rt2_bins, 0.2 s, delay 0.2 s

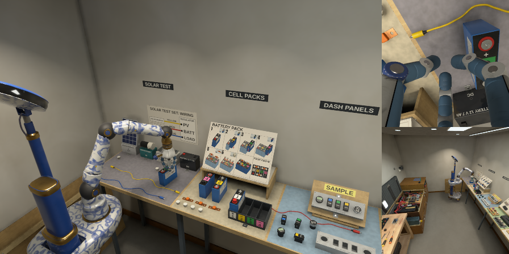R 446 -269 156, -1 1 -100, 79 61 0, 18, tips 0 -16 147, 15 9 147, -15 8 147. Base. Camera -690 -1102 1114, 78 45 -44, 48 -88 -6

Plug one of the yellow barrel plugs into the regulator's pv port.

0 124 122 119 129 128 101 227 128 128 128 128 128 128 128 128 128 128 128 128
